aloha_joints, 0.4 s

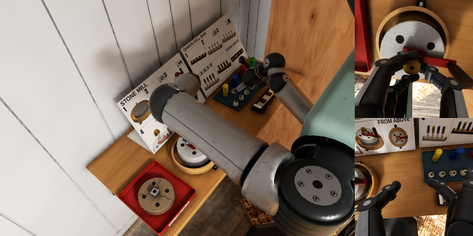R joints -4 -9 8 128 28 -84 51, 520 -296 223, 61 -2 -79, -2 -100 1, 48, tips 0 -34 145, 23 96 135, 0 32 147, -23 102 129. L joints 92 -3 -127 69 -55 14 -98, 561 -10 131, 0 0 -100, 10 -99 0, 26, tips 0 19 144, 23 -2 145, 0 -25 147, -23 5 143. Torso joints 903. Base. Camera 72 479 1038, 50 -44 -74, -75 -65 -13
[1.605, -0.051, -2.224, 1.212, -0.953, 0.248, -1.706, 0.21, 0.000, 0.019, 0.144, 0.023, -0.002, 0.145, 0.000, -0.025, 0.147, -0.023, 0.005, 0.143, -0.076, -0.159, 0.137, 2.238, 0.481, -1.474, 0.893, 0.38, 0.000, -0.034, 0.145, 0.023, 0.096, 0.135, 0.000, 0.032, 0.147, -0.023, 0.102, 0.129, 0.903, 0.000, 0.000, 0.000]

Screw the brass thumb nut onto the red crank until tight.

[1.638, -0.066, -2.292, 1.236, -0.885, 0.287, -2.538, 0.09, 0.000, 0.006, 0.139, 0.023, -0.002, 0.145, 0.000, -0.011, 0.143, -0.023, 0.005, 0.143, -0.075, -0.167, 0.147, 2.237, 0.457, -1.473, 0.904, 0.38, 0.000, -0.034, 0.145, 0.023, 0.100, 0.131, 0.000, 0.032, 0.146, -0.023, 0.103, 0.130, 0.904, 0.000, 0.000, 0.000]
